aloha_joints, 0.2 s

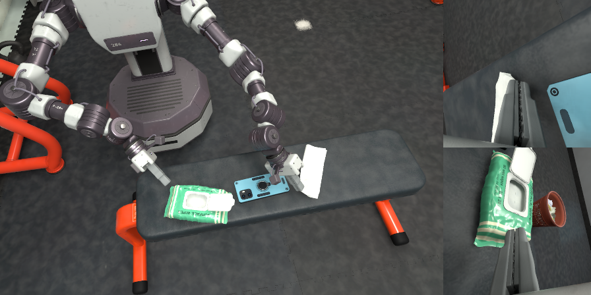R joints 84 19 -97 90 -28 -29 35, 674 80 466, 64 51 -58, 64 7 77, 0. L joints 56 35 -32 54 -32 -62 -1, 747 495 408, 52 46 -72, -44 -58 -69, 1. Torso joints 221. Camera 1094 235 1301, -53 3 -85, 16 98 -7
[0.983, 0.609, -0.554, 0.937, -0.558, -1.086, -0.011, 0.01, 1.468, 0.327, -1.692, 1.565, -0.494, -0.510, 0.610, 0.00, 0.221]

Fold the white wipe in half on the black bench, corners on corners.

[1.026, 0.586, -0.559, 0.844, -0.621, -1.039, -0.097, 0.01, 1.468, 0.327, -1.692, 1.565, -0.494, -0.510, 0.610, 0.00, 0.221]
